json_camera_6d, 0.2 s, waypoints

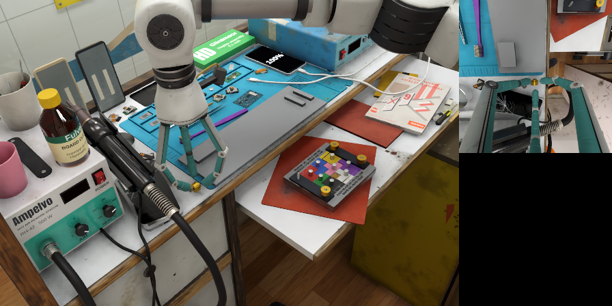R -60 46 766, 8 75 65, 23 62 -75, 23, tips 0 -18 199, 16 9 199, -16 9 200. Base. Camera 1339, -8 -75 -65
{"arm": {"position": [-0.060, 0.046, 0.766], "rotation": [0.970, -0.212, 0.122, 0.230, 0.621, -0.749], "gripper": 0.023, "thumb": [0.000, -0.018, 0.199], "index": [0.016, 0.009, 0.199], "middle": [-0.016, 0.009, 0.200]}, "base": [0.000, 0.000, 0.000]}

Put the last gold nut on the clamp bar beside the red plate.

{"arm": {"position": [-0.060, 0.045, 0.767], "rotation": [0.970, -0.209, 0.124, 0.230, 0.624, -0.747], "gripper": 0.023, "thumb": [0.000, -0.017, 0.198], "index": [0.016, 0.008, 0.199], "middle": [-0.015, 0.009, 0.200]}, "base": [0.000, 0.000, 0.000]}
